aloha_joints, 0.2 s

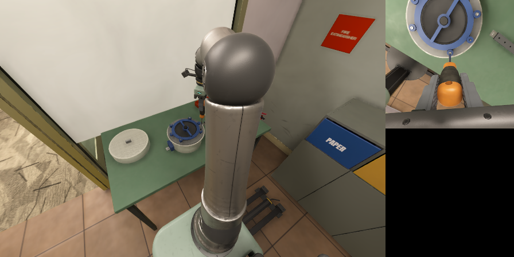R joints 21 11 -6 102 1 67 -67, 449 -204 301, 0 0 -100, 63 -78 0, 31. Torso joints 512. Base. Camera 2 110 723, 59 -34 -73, -50 -86 0
[0.367, 0.194, -0.111, 1.773, 0.024, 1.177, -1.162, 0.28, 0.512, 0.000, 0.000, 0.000]

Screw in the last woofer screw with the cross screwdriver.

[0.416, 0.193, -0.055, 1.772, 0.012, 1.177, -1.666, 0.20, 0.512, 0.000, 0.000, 0.000]
